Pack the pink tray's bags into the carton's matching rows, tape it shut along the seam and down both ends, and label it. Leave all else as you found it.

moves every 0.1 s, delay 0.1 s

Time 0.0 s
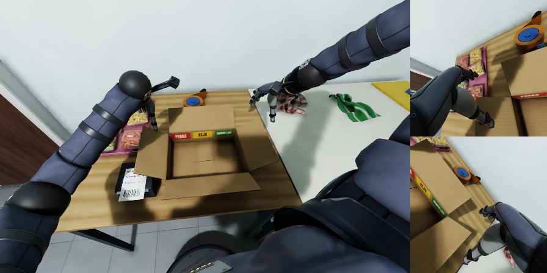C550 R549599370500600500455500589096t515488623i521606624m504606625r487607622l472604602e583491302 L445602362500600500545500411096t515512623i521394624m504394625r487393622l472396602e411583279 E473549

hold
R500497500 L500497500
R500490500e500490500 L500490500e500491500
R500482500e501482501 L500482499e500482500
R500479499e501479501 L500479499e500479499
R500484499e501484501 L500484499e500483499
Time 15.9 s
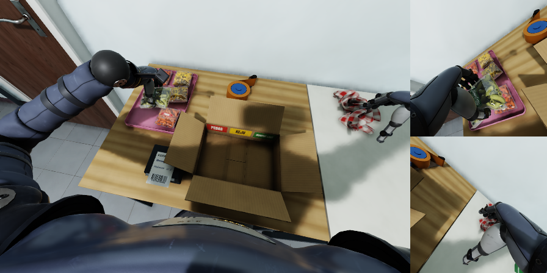C560 R618596319500600500512500599096t515488623i521606624m504606625r487607622l472604602e608488244 L455603351501600506487506401064t515492625i521414625m504414625r488418622l472417609e382582292 E507560

L552501481502503499500
L552500481502503499500
L552500481502502500500
L552500481502502500500e550509522
L552500481502502499500e550506518
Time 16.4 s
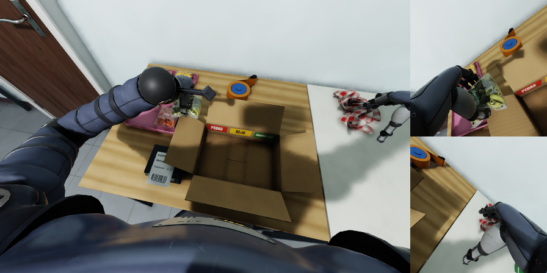C560 R618596319500600500512500599096t515488623i521606624m504606625r487607622l472604602e608488244 L483603341502599510483510402064t516493625i521414625m504414625r488418622l472417609e405592305 E507560

L551503481502502499500e550506513
L551506481502503500500
L551510481
L550513482501502499500
L549517482501502499500
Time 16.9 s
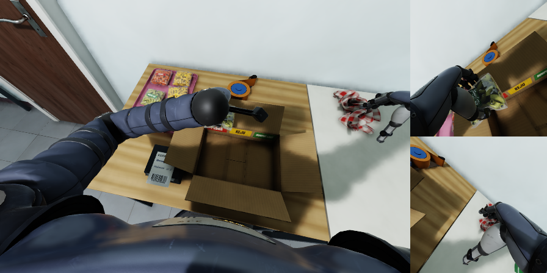C560 R618596319500600500512500599096t515488623i521606624m504606625r487607622l472604602e608488244 L510605331503599513479513403064t516493625i521414625m504414625r488418622l472417609e432595312 E507560

L548518482e542505495
L548518482501501499500e542502494
L548517482502501499500e541495497
L547517482502502500500e539484503
L542515484e535477506
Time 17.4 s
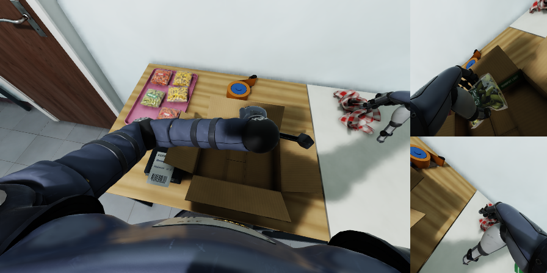C560 R618596319500600500512500599096t515488623i521606624m504606625r487607622l472604602e607488244 L537615322504599515477516404064t516493625i521414625m504414625r488418622l472417609e455597309 E507560

L532512488e527480504
L521508492500501499500e518490500
L510503496
hold
hold
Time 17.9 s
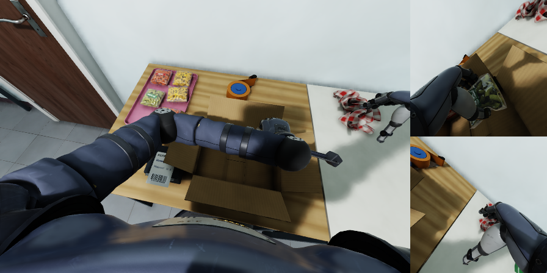C560 R618596319500600500512500599096t515488623i521606624m504606625r487607622l472604602e607488244 L552620316504599517475517405064t516493625i521414625m504414625r488418622l472417609e467589310 E507560

L499500500
hold
L500500500
hold
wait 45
L500509500
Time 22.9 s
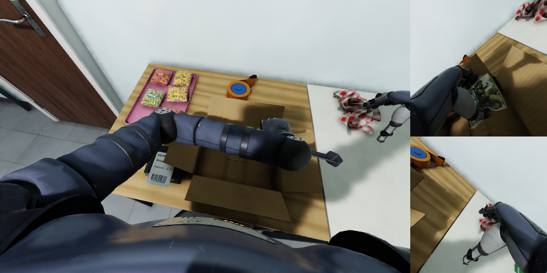C560 R618596319500600500512500599096t515488623i521606624m504606625r487607622l472604602e607488244 L552620316504599516475517405064t516493625i521414625m504414625r488418622l472417609e467590310 E507560

L500520499
L499528499
L500530499
L500529499
L499525500e496517488
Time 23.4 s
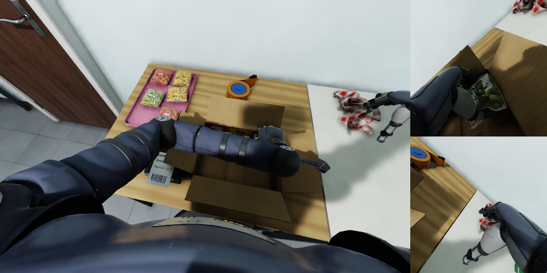C560 R618596319500600500512500599096t515488623i521606624m504606625r487607622l472604602e607488244 L552632316504599516475517405064t516493625i521414625m504414625r488418622l472417609e466594308 E507560

L499521500e496515488
L500517500
L500510500
hold
hold
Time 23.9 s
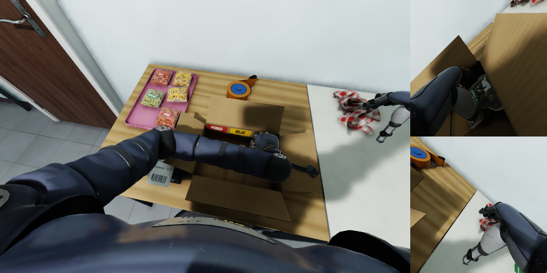C560 R618596319500600500512500599096t515488623i521606624m504606625r487607622l472604602e608488244 L552641316504599517475517405064t516493625i521414625m504414625r488418622l472417609e464600303 E507560

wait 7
L500500498
L499498496t499501500i500498500m500498500r500498500l500497500e500506496
L499489496t499507500i500493500m500493500r500491500l500491499
L499478498t500510500i500490500m500490500r500486500l501489498
L500467500t500509500i500492500m500491500r500488500
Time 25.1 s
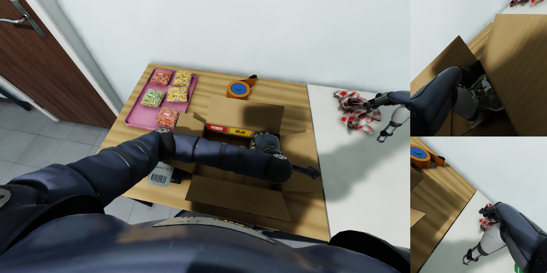C560 R618596319500600500512500599096t515488623i521606624m504606625r487607622l472604602e607488244 L551639315504599516475517405069t515495625i521411625m504411625r488414622l472412609e464601303 E507560

L499461501m500495500l500494498
L492459510e499478518
L483462521500499500500e488464531
L474470533e475463533
L468479539500499500500e466475524
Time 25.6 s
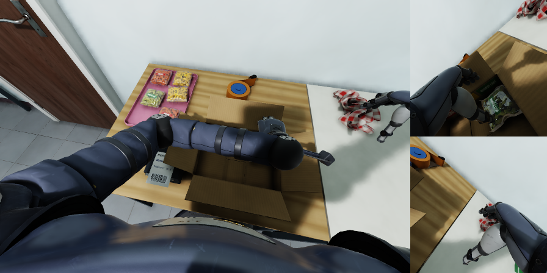C560 R618596319500600500512500599096t515488623i521606624m504606625r487607622l472604602e607488244 L548620319505598517475517405087t515504625i521403625m504403625r487402622l472404606e463591311 E507560

L465484542500498500500t500499500e462485516
L466485542e462488512
L466485542500499500500e463488510
L466486542500499500500e463487508
L466487542500498500500
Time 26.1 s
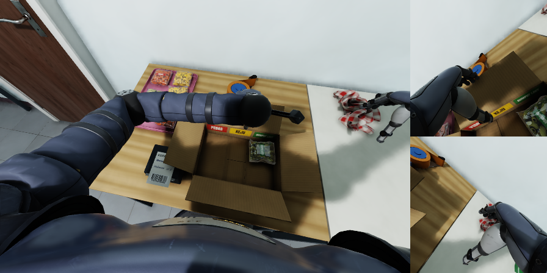C560 R618596319500600500512500599096t515488623i521606624m504606625r487607622l472604602e608488244 L531610341504599517478517404086t515503625i521403625m504403625r487402622l472403606e444582320 E507560

L465489542
L465493543500498500500
L465496544500498500500
L465498543501498500500
L464499543501497500500e475491498
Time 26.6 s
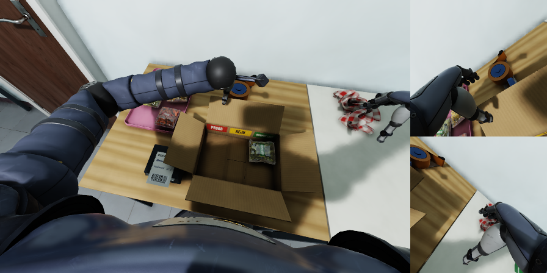C560 R618596319500600500512500599096t515488623i521606624m504606625r487607622l472604602e608488244 L512606364504599516481517403086t515503625i521403625m504403625r487402622l472403606e426577321 E507560

L464500543
L465500544500498500500
L465500543500497500500
L465500543
L465500543501498500500
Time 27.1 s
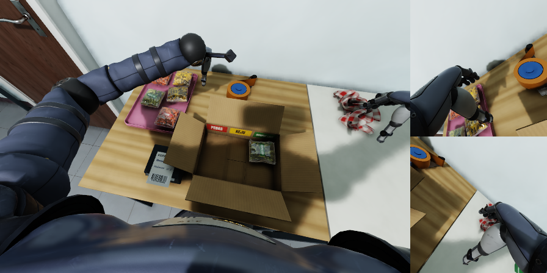C560 R618596319500600500512500599096t515488623i521606624m504606625r487607622l472604602e608488244 L494605387503599517485517403086t515503625i521403625m504403625r487402622l472403606e416573320 E507560

L465500543501498500500e495492501
L465501543501497500500e498491502
L466504542500497500500e503493503
L470515537500498500500e506500502
L475525531e509506501
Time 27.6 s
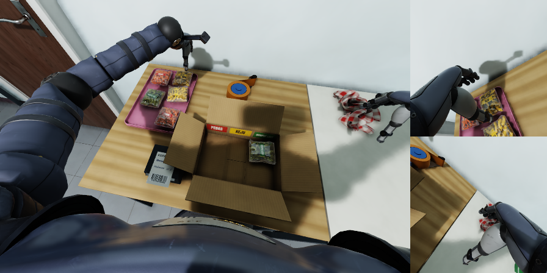C560 R618596319500600500512500599096t515488623i521606624m504606625r487607622l472604602e608488244 L475606410502599517489517402086t515503625i521403625m504403625r487402622l472403606e414569321 E507560

L484528519e508508500
L493522510
L498513503
hold
hold
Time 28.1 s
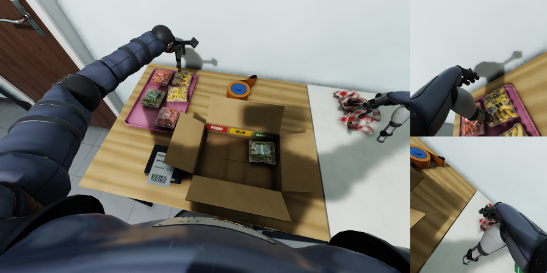C560 R618596319500600500512500599096t515488623i521606624m504606625r487607622l472604602e608488243 L467617419502599517490517402086t515503625i521403625m504403625r487402622l472403606e418572321 E507560

hold
L500511501t500504500i500496500m500496500r500496500l500496498
L500522502500502500500
L500532502500503500500i500498500
L499537502500503500500
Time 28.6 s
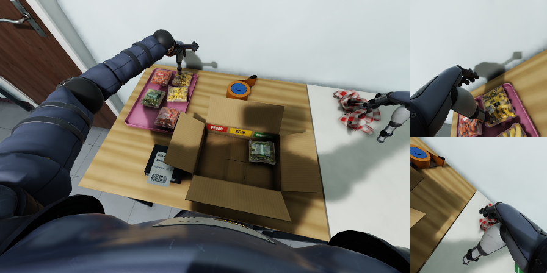C560 R618596319500600500512500599096t515488623i521606624m504606625r487607622l472604602e608488244 L467622420502599517489517402093t515507625i521399625m504400625r487399622l473401605e419574321 E507560

L500536501500502500500
L500531500
L500525500501501500500
L500520500
L499511500500500500500
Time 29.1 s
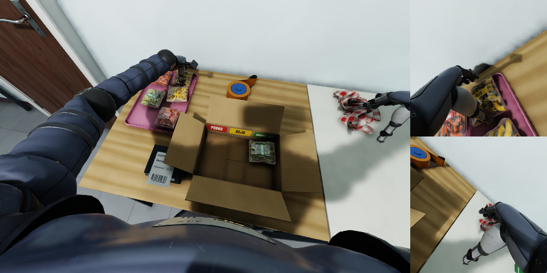C560 R618596319500600500512500599096t515488623i521606624m504606625r487607622l472604602e608488244 L467639420502598517485517403093t515507624i521399626m504399625r487399622l473401605e424581319 E507560

hold
hold
hold
Lt500492500i500508500m500508500r500507500l500504502
Lt500489500i500512500m500512500r500511500
